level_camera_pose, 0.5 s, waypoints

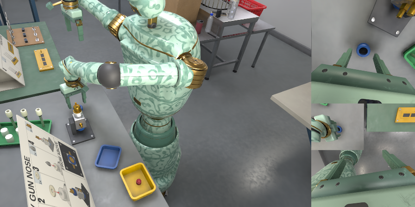R -336 507 1033, 1 100 0, -65 1 76, 110. L -315 775 840, 0 100 0, -78 0 -62, 64. Base. Camera 821, 6 66 75, 100 -9 0
R416627508501600500435501576110 L421694460500600500422500438064 B500500500

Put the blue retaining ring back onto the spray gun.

R416627508500600500435500576110 L422700460
